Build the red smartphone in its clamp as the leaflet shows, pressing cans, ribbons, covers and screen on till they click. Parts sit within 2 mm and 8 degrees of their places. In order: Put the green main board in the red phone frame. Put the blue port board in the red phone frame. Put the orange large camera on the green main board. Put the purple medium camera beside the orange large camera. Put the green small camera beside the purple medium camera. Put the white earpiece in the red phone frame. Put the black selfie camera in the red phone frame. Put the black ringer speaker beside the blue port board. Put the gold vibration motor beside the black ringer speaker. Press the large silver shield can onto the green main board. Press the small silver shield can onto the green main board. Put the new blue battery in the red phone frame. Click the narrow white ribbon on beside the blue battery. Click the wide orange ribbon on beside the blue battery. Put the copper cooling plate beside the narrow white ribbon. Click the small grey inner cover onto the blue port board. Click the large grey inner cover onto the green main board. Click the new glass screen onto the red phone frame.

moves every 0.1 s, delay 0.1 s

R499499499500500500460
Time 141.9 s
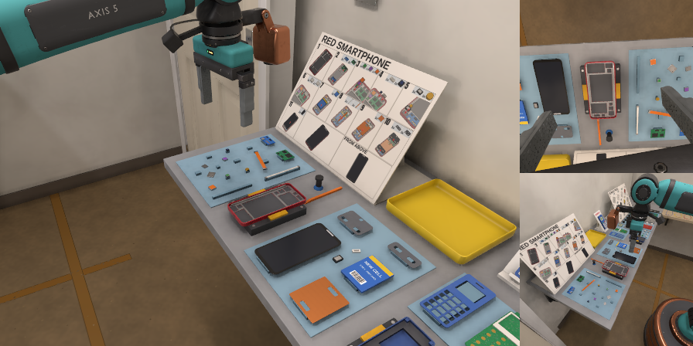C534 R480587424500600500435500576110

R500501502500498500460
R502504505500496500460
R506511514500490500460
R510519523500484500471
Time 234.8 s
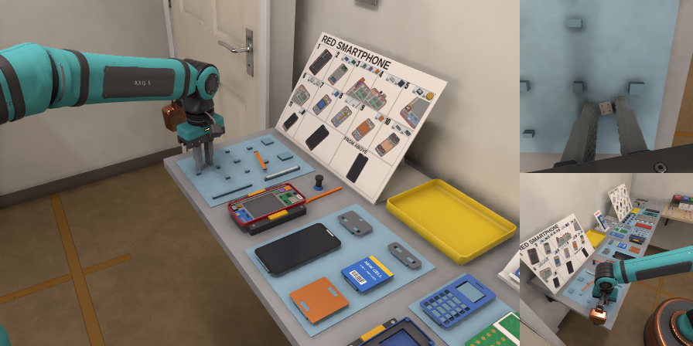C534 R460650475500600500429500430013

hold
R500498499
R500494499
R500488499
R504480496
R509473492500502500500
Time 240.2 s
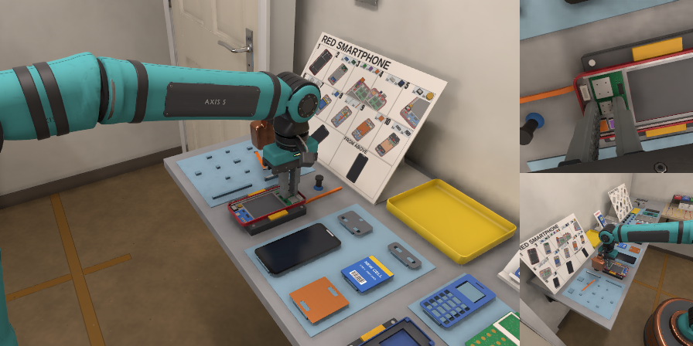C534 R512645438500600500414500450015

R499494500
R498496500
hold
hold
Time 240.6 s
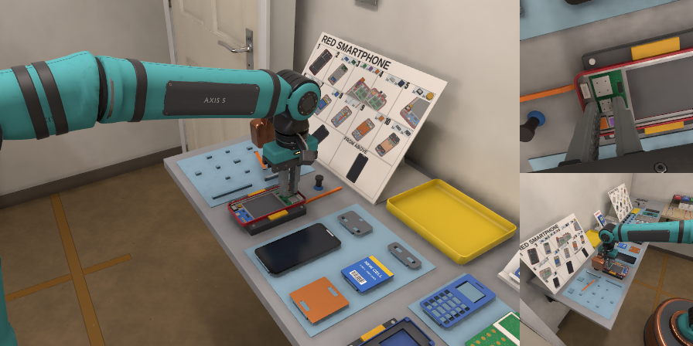C534 R512643438500600500414500450015

R499498500500500500485
hold
hold
hold
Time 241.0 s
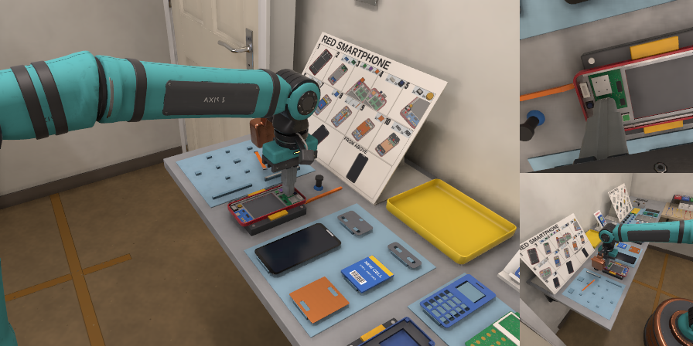C534 R512643438500600500414500450000

R499500499
R499502499
R499504499
R499504500
R499503500
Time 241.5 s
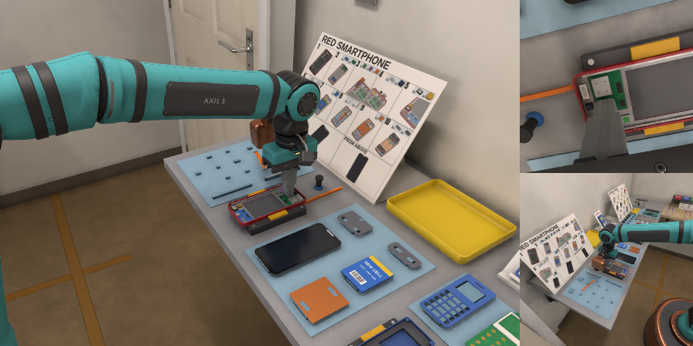C534 R512644438500600500414500450000

hold
R499501500
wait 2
R499497500
R500493499
R501487497
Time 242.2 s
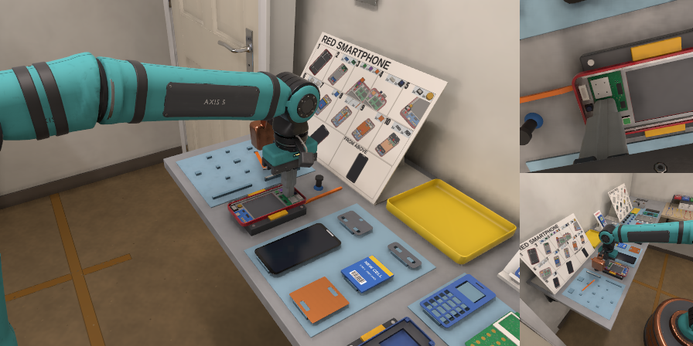C534 R512645438500600500414500450000

R504483491
R510484481
R516488469500500500540
R524492456500500500540
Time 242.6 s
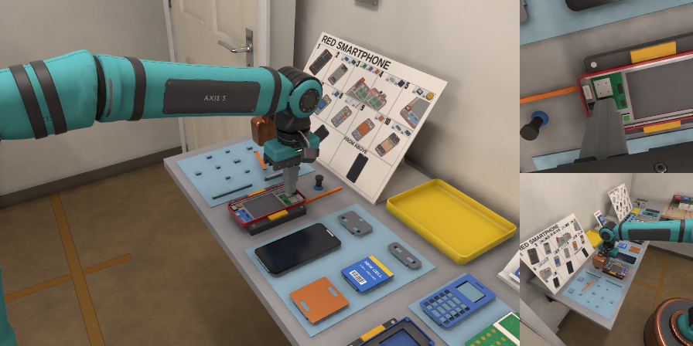C534 R513641436500600500414500450000

R530495447500500500540
R533497441500500499540
R534498439499500499536
R535499438
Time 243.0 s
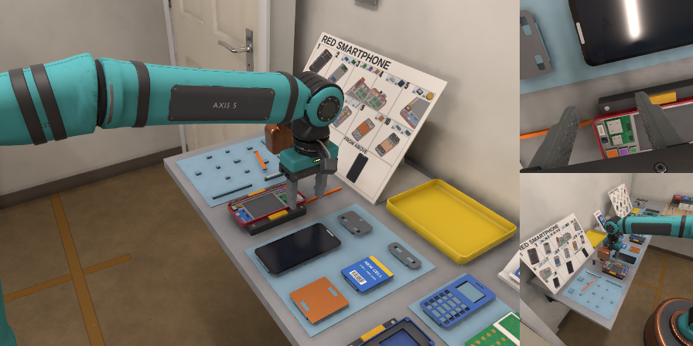C534 R523639420500600501414500450081

R535499438
R535501438
R534504438
R532507441
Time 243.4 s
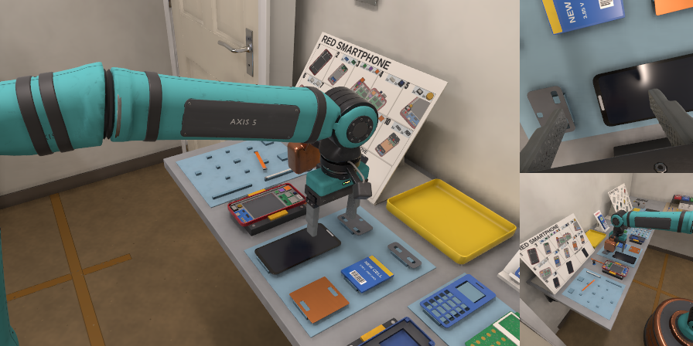C534 R532639404500600500414500450086

R529509447
R523508458
R516507471
R509505483
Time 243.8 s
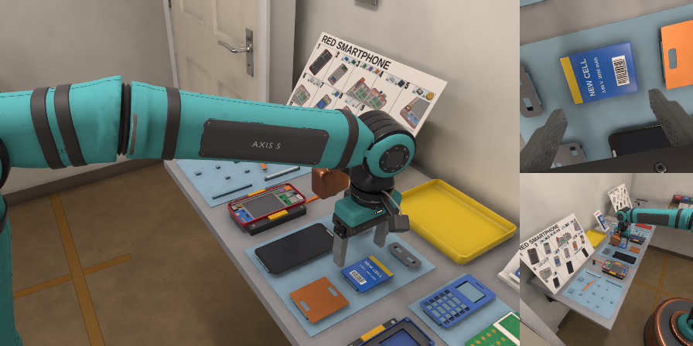C534 R543642386500600500414500450086

hold
hold
R499498499500500500500
hold
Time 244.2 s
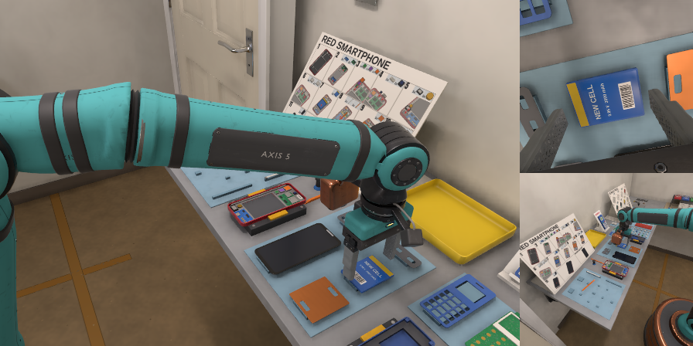C534 R545644383500600500414500450086

hold
R498503500
R498508501
R498512500
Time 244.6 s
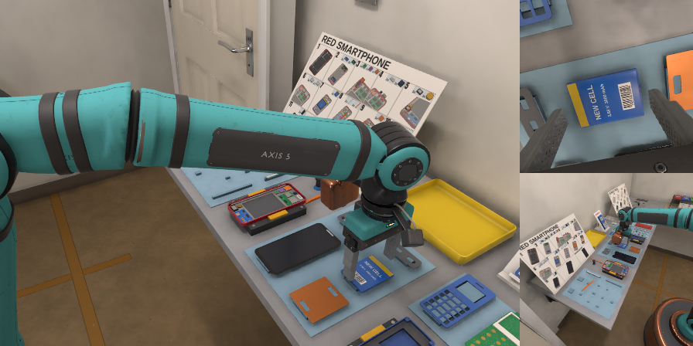C534 R545644383500600500414500450086

R499512500
R499509500
hold
hold
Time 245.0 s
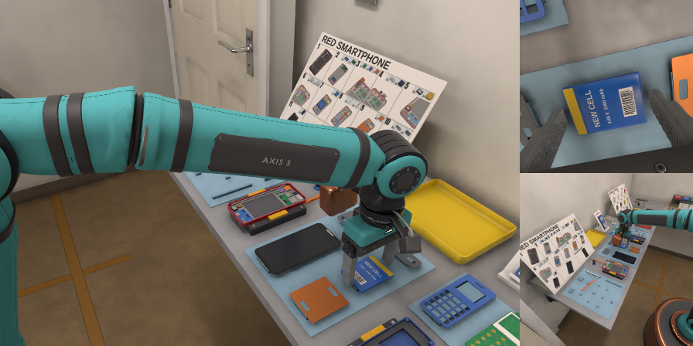C534 R545648383500600500414500450086

hold
hold
R499499500500501500488
hold
hold
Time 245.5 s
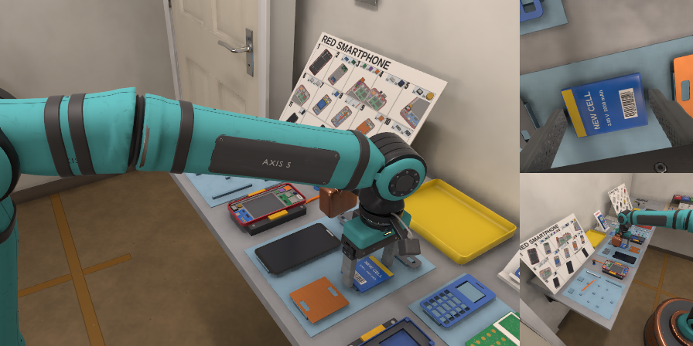C534 R545648383500600500414500450079

hold
hold
R499494500
R498488501
R495480504
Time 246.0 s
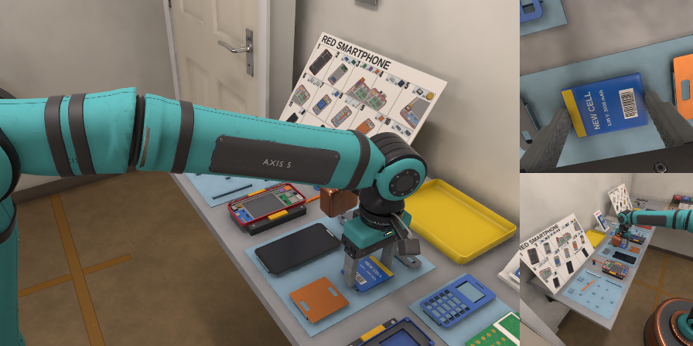C534 R545647383500600500413500450078

R489475510
R480476520
R470480529
R461488539
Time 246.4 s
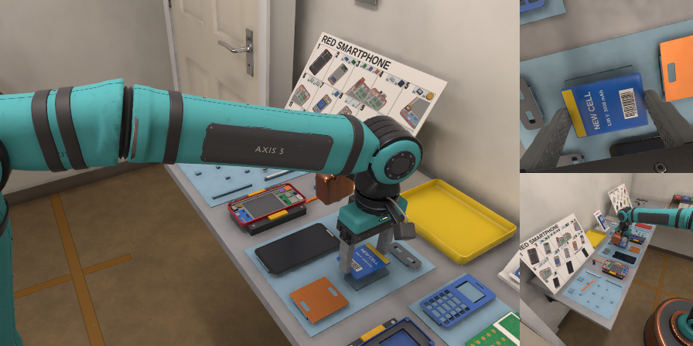C534 R540641387500600500413500450078

R455493545
R451496549
R450498550
R449498551
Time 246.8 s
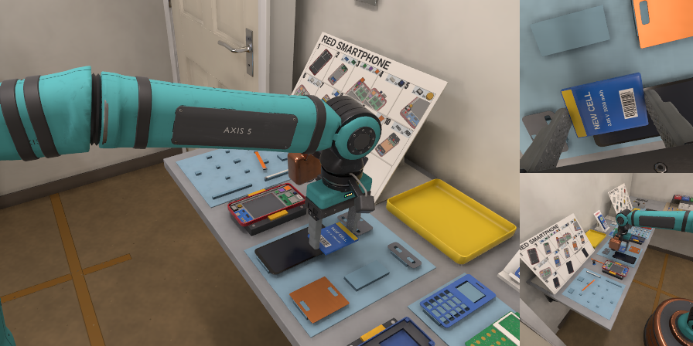C534 R526639401500600499413500450078

R449499551
R449500551
R449501550
R452504547
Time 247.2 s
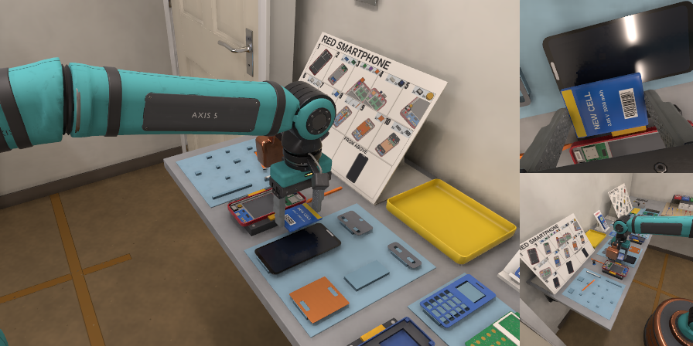C534 R511640416500600499413500450078

R456505543
R466506534
R475505524
R485502514
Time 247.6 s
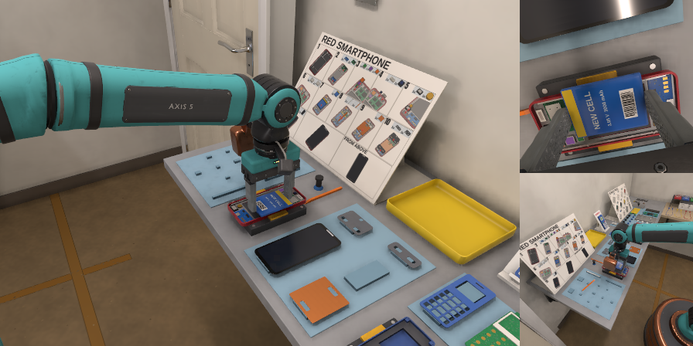C534 R499642428500600499413500450078

hold
hold
hold
hold
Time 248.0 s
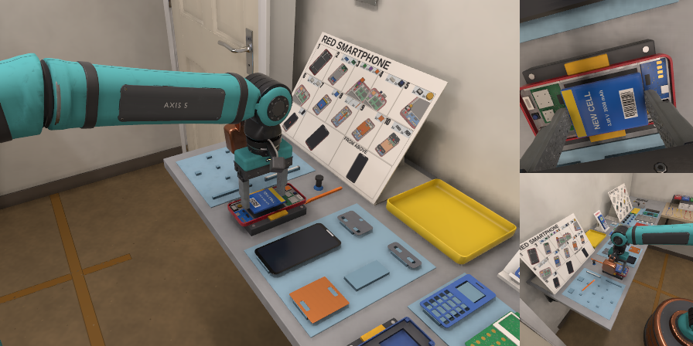C534 R498642430500600500413500450078

R500502500
R500505499
R500507499
R499507499
R499505500
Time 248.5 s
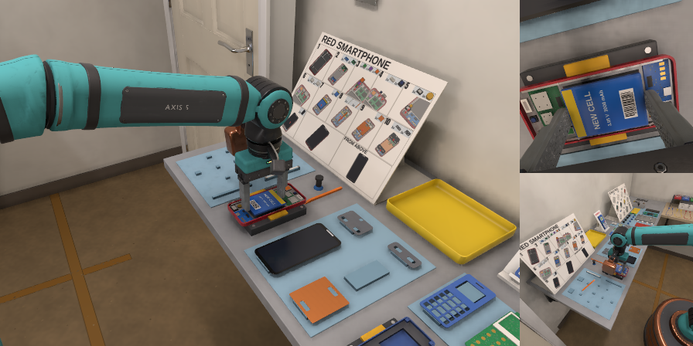C534 R498644429500600500413500450078

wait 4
R500498499
hold
R499499499
hold
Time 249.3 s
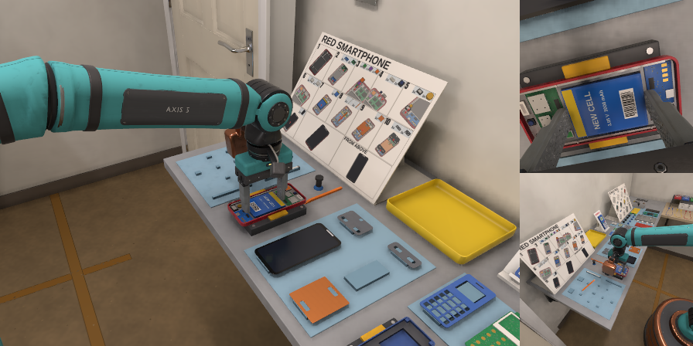C534 R498645429500600500413500450078

hold
hold
R500499499500499500514
R500499499500499500504
hold
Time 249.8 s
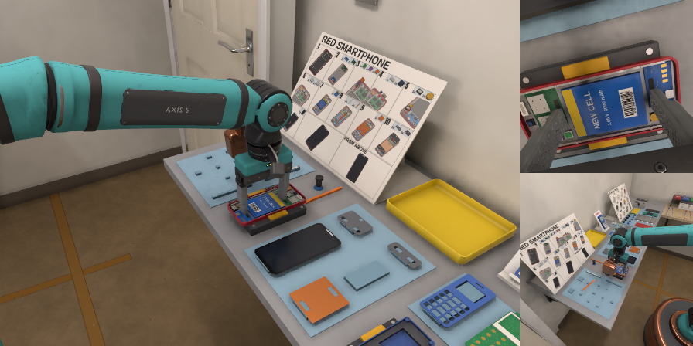C534 R498645429500600500413500450089

R499499500
hold
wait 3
R499495499
R500491500
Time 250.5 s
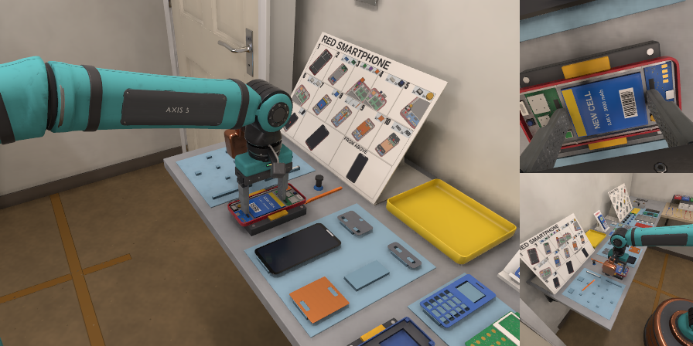C534 R498645429500600500414500450082

R500486502
R502483507
R505485517
R510489529500500500527
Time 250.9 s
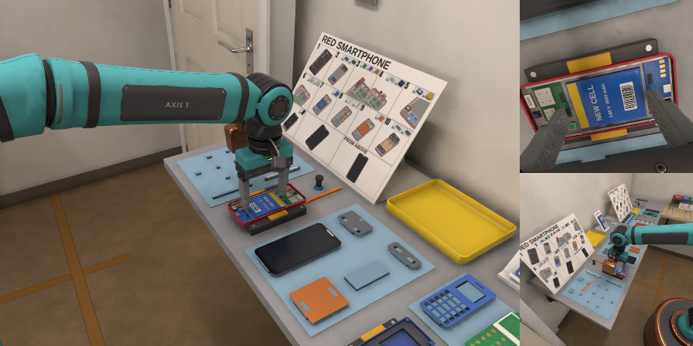C534 R498641431500600500414500450082

R514493541
R517497551
R519500556
R520503558
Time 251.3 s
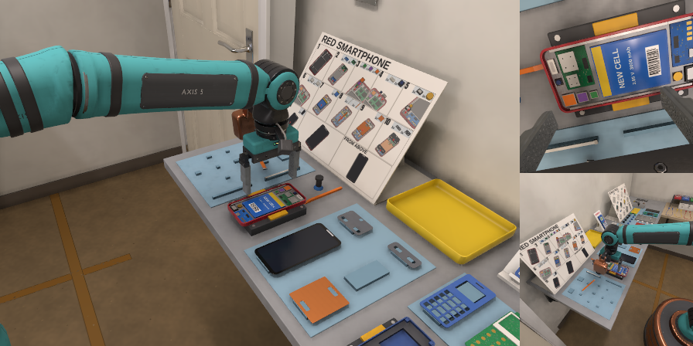C534 R503639445500600499414499450109

R519507556
R517509551
R513510540
R509508528
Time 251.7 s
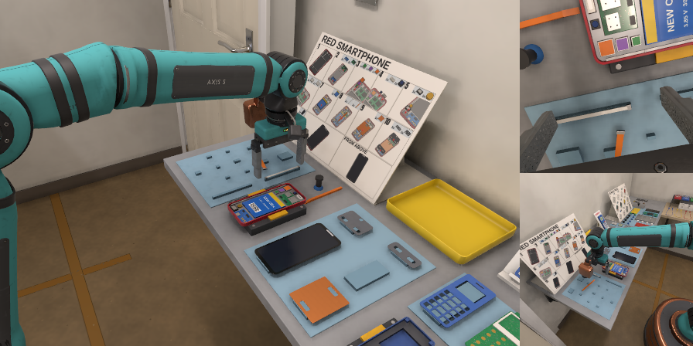C534 R508642460500600499414499450109

R505505516
hold
hold
hold
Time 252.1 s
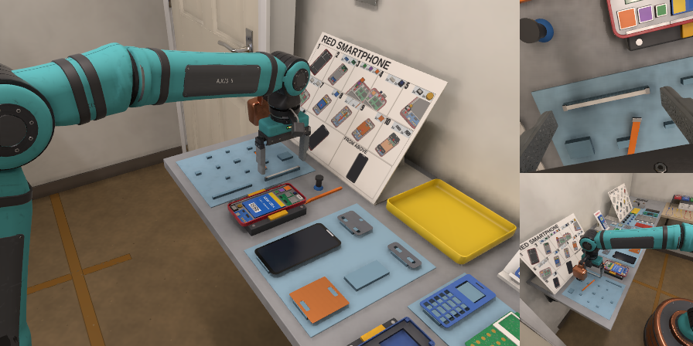C534 R510643465500600500414500450109

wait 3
R500499499
hold
hold
R500504499
R500508499
R500512499
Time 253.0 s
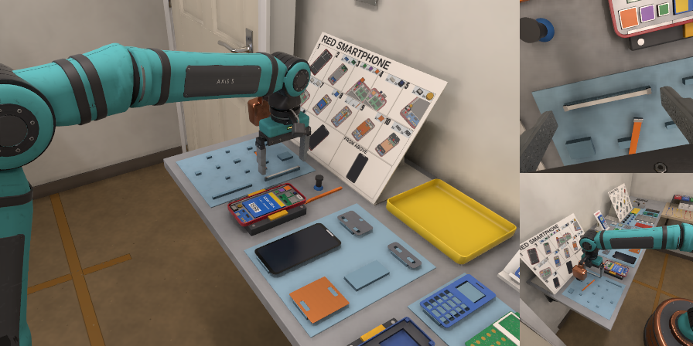C534 R510644465500600500414500450109

R499512499
R499509499
R499505499
hold
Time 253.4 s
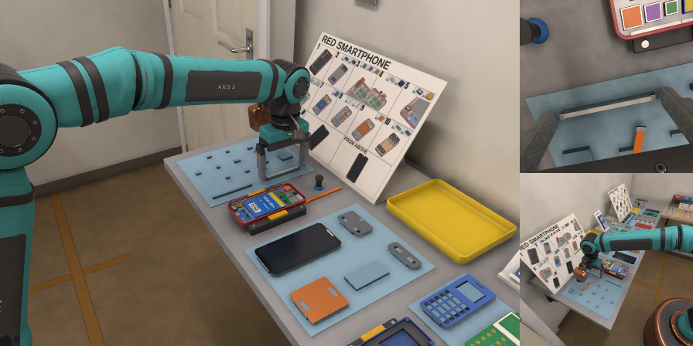C534 R510648465500600500414500450109

hold
hold
hold
R499499499500500500490
hold
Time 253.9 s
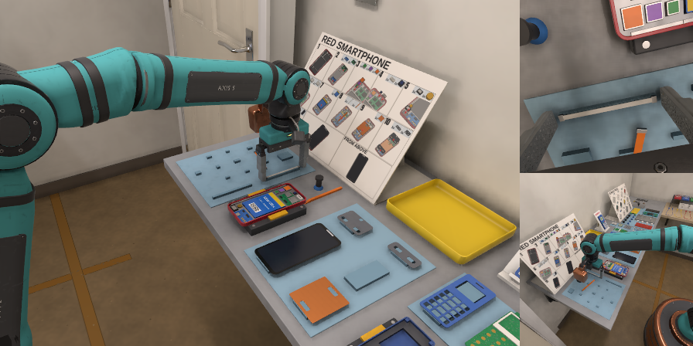C534 R510648465500600500414500450109

hold
hold
R500496500
R500491500
R498484496
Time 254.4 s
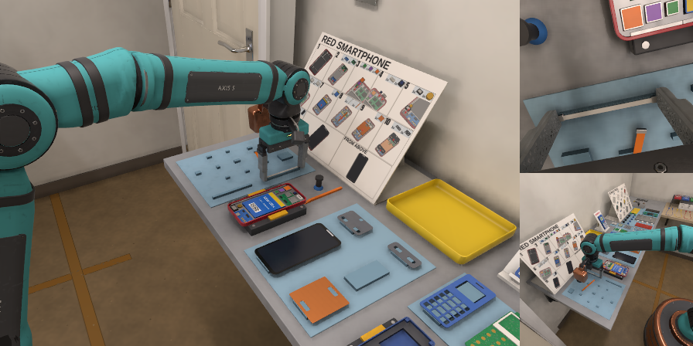C534 R510648465500600500414500450101

R496478490
R491475479500500499497
R486478464
R481484450
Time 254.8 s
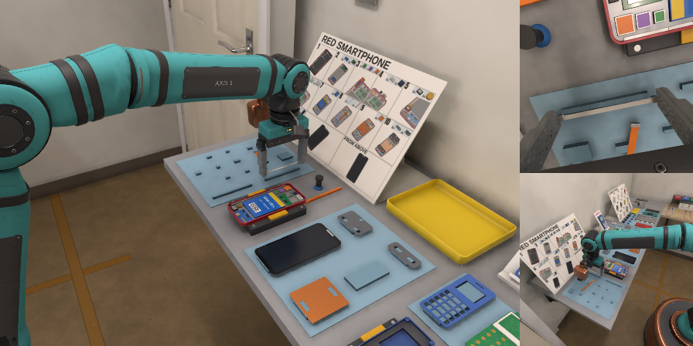C534 R509643463500600500414500450101

R476492437
R475498433
R475503434
R478505443
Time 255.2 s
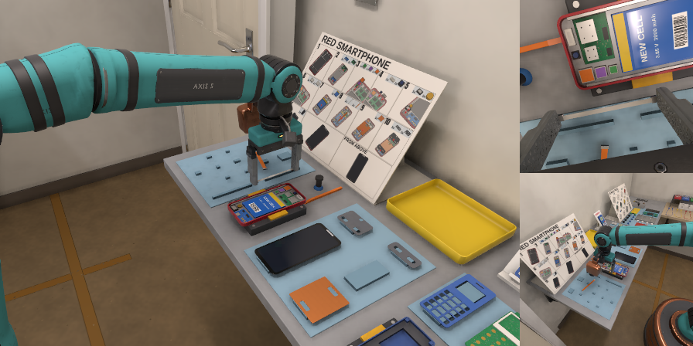C534 R503640444501600500414501450101

R483506457
R489504472500501501500
hold
R497500493
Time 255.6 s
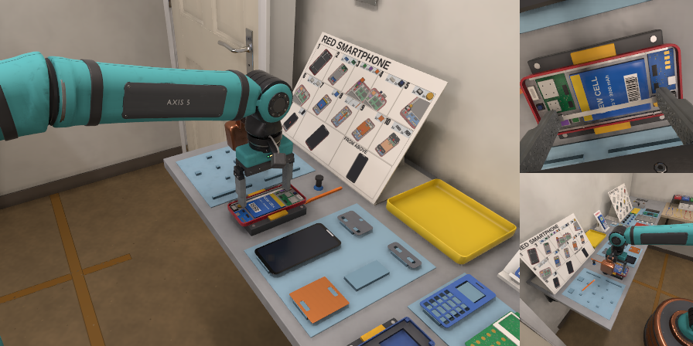C534 R498642431500600500414500450101

hold
hold
hold
hold
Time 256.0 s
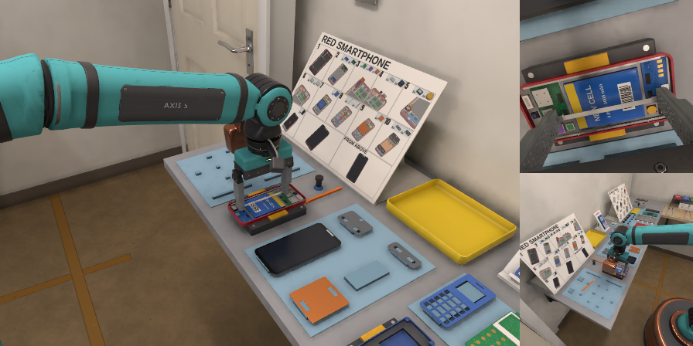C534 R498642430500600500413500450101

R499501500
R499504500
R499506500
R499506500
R499504500
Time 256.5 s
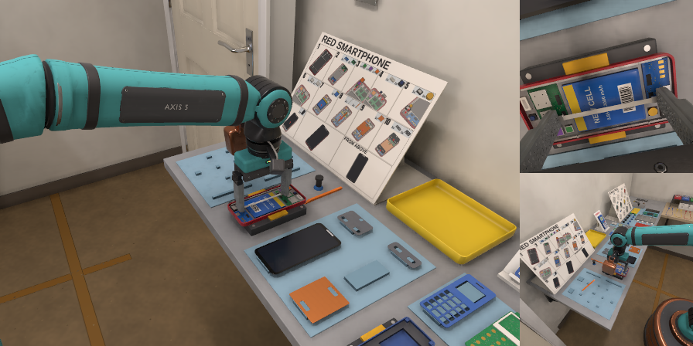C534 R497644430500600500413500450101

hold
hold
hold
R499499499500500499503
hold
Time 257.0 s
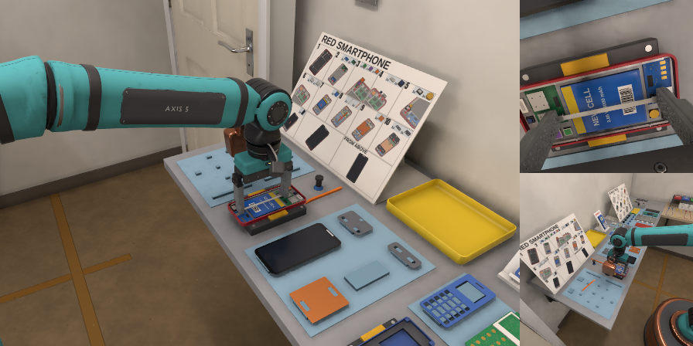C534 R497645430500600500413500450101

hold
hold
R500499500
hold
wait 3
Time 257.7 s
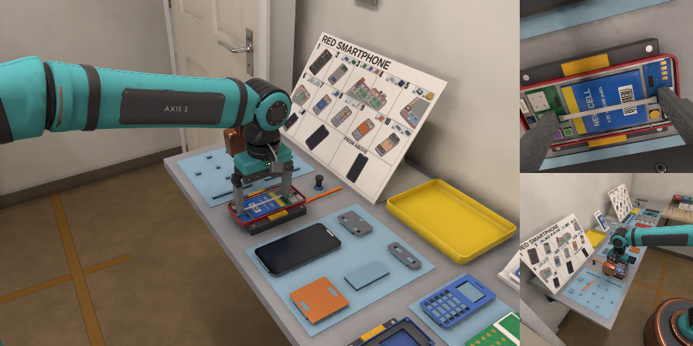C534 R497645430500600500413500450104

R499496500
R499494500
hold
R499495500
hold
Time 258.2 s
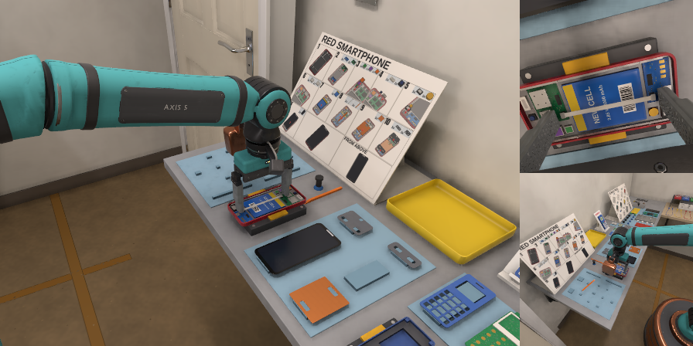C534 R497643430500600500413500450104

R499498500500500500482
hold
hold
hold
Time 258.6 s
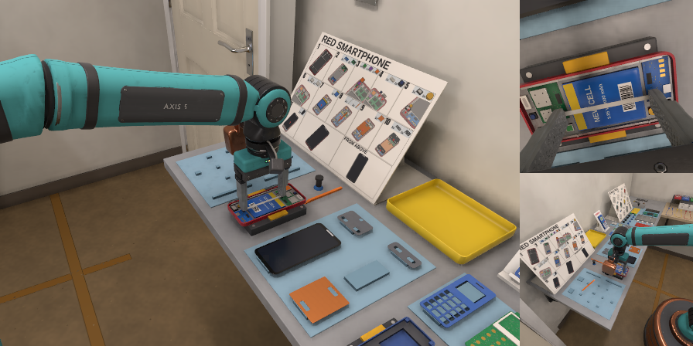C534 R497643430500600500413500450086

hold
R499501500
R499503500
R499504500
R499504499
hold
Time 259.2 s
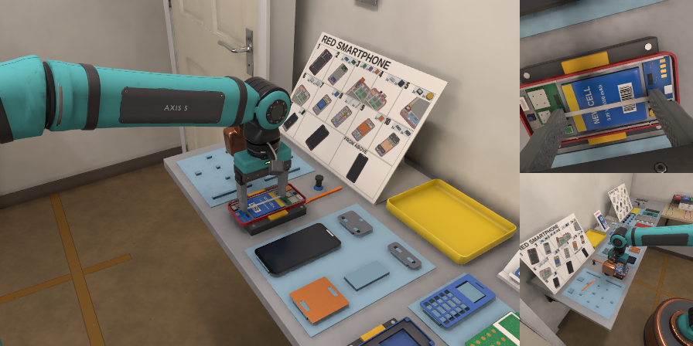C534 R497644430500600500413500450086

R499501499
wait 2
R499497499
R499493500
R499488501500498500500
R499484504500496500500
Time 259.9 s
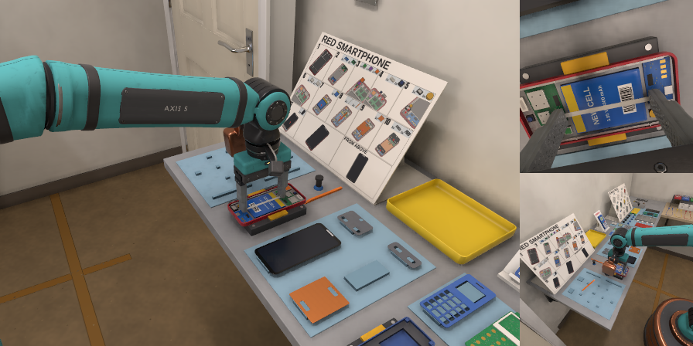C534 R497644430500600500413500450086

R499485510500490501500
R499488517499485501520
R499493525499480501500
R499496531499476501500
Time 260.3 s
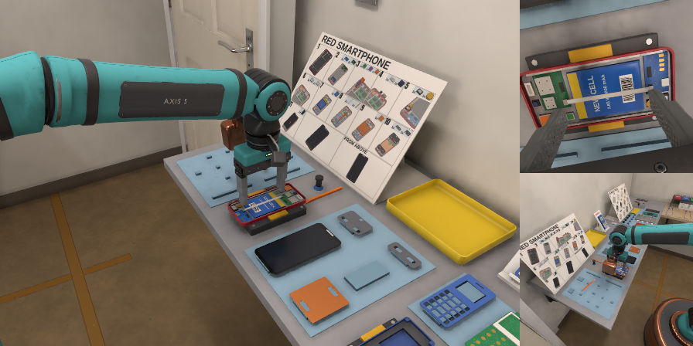C534 R497640433500600500419500442104

R499498535499475501500
R499499536499474501500
R499499537499474501500
R499499537499474501500
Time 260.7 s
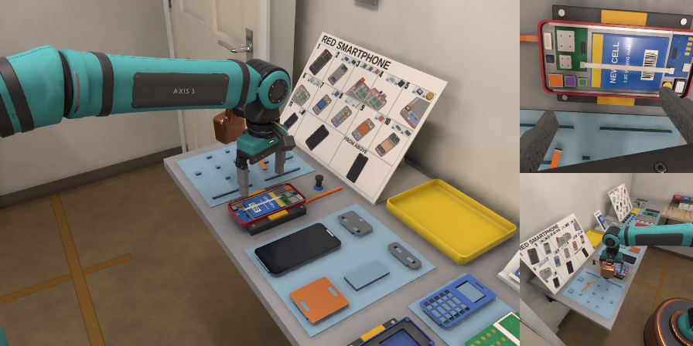C534 R497639444499600498437498423106

R499499537499474501500
R499499537499474501500
R499499536498474501500
R499499537498474500500
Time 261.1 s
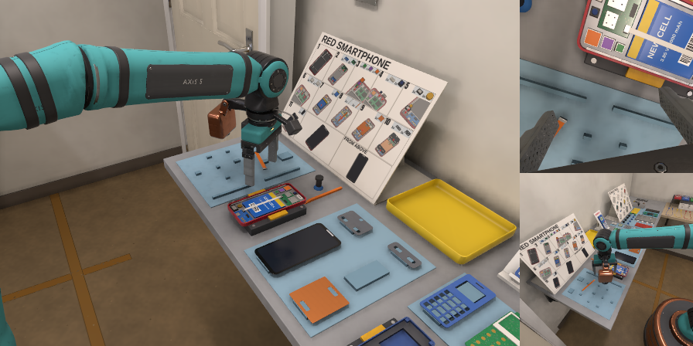C534 R497639454499600497457496410106

R499499536498474500500
R499499537499474500500
R499501536499474500500
R499503536499474500500
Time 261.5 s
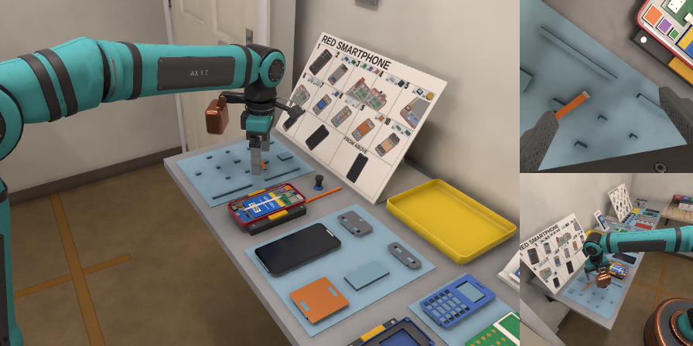C534 R496639465500600494484494402106

R499506534499475500500
R499509531499476500500
R499509524499480500500
R499508517499485500500
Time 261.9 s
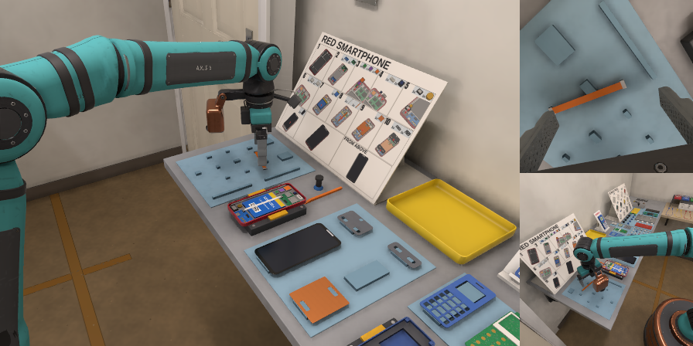C534 R496642477502600493514493401106

hold
hold
hold
R500499500
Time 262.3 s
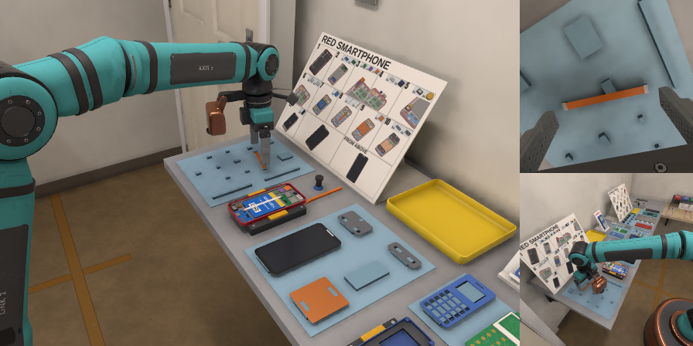C534 R496643480502600492524492403106

hold
hold
R500504499
R500510498
R500514498
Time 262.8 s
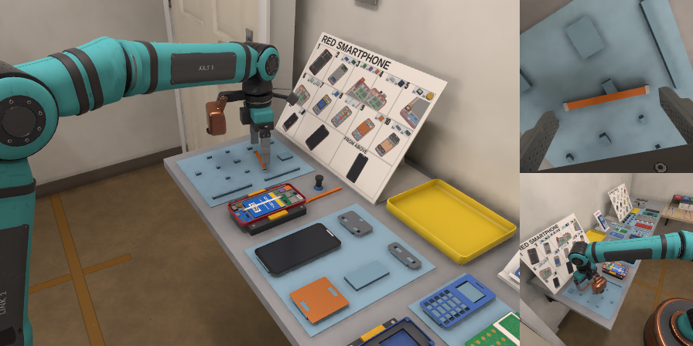C534 R496644481502600492524492403106

R500515498
R500511499
R500507499
hold
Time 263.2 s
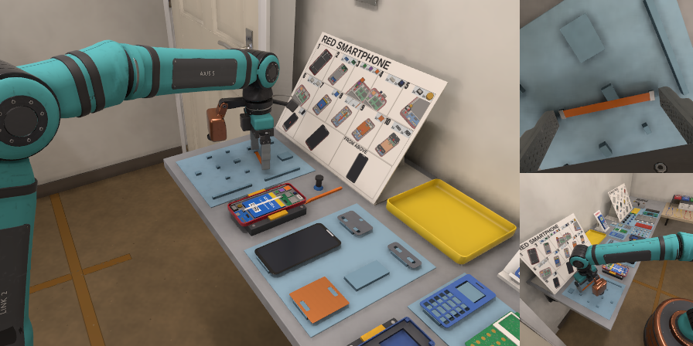C534 R496648480502600492524492403106

hold
hold
R500499499500500499493
hold
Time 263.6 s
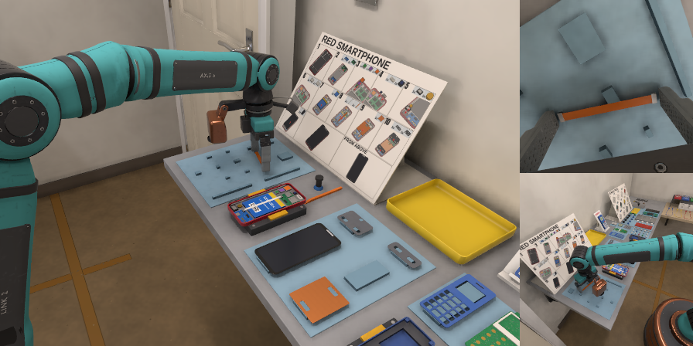C534 R496649480502600492524492403104

hold
hold
hold
R500494499500500500497
R500489499
